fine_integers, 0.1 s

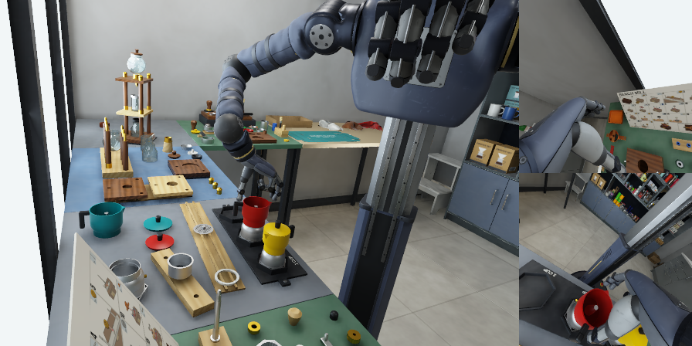R 172 -318 145, 0 0 -100, -78 63 0, 86, tips 15 -4 125, 24 97 126, 6 98 125, -10 40 66, -22 39 59. L 631 39 536, 0 0 -100, -100 0 0, 96, tips 15 12 123, 21 -106 124, 4 -106 125, -13 -107 122, -28 -104 102. Base. Camera 949 86 538, -83 -43 -35, -50 86 11
17161,-31774,14505,-13490,28330,-24,8619,1488,-382,12472,2351,9706,12557,605,9769,12543,-973,4025,6588,-2162,3912,5923,63092,3859,53612,-22224,22202,24,9600,1510,1199,12309,2107,-10567,12423,401,-10621,12529,-1251,-10688,12155,-2812,-10439,10221,0,0,0

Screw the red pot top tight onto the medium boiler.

17074,-31775,14592,-19623,24482,-7,8614,1482,-441,12472,2392,9755,12554,602,9750,12544,-975,4032,6519,-2118,3898,5870,63015,3938,53619,-22231,22210,20,9600,1510,1198,12309,2107,-10567,12423,401,-10621,12529,-1251,-10688,12155,-2812,-10439,10221,6,-6,0
